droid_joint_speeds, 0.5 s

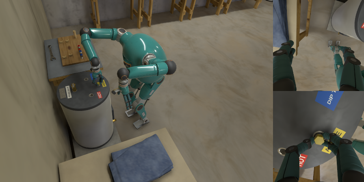R joints 127 44 -99 108 99 -68 -110, 442 -16 817, 1 0 -100, -96 -30 -1, 15, tips 0 -16 144, 12 18 146, -12 14 146. L joints 29 126 5 99 -55 90 -71, 424 428 1029, 0 0 -100, 0 -100 0, 126, tips 0 75 145, 12 -74 147, -12 -74 147. Torso joints 378. Base. Camera 813 1166 2001, -38 -57 -73, -85 52 3

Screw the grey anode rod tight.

[0.12, -0.02, -0.16, 0.02, 0.06, 0.14, 2.17, 1.00, 0.000, 0.002, 0.000, 0.000, -0.002, -0.002, 0.000, -0.002, -0.001, 0.00, 0.00, 0.00, 0.00, 0.00, 0.00, 0.00, 0.00, 0.000, 0.000, 0.000, 0.000, 0.000, 0.000, 0.000, 0.000, 0.000, 0.002, 0.000, 0.000, 0.000]
